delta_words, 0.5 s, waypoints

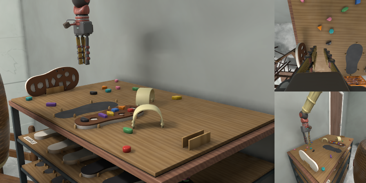R -253 200 1488, 0 100 0, 65 0 -76, 27. Base. Camera 369, -1 24 97, 100 3 0

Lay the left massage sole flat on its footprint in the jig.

R near 2 tipaway 0 B514532501
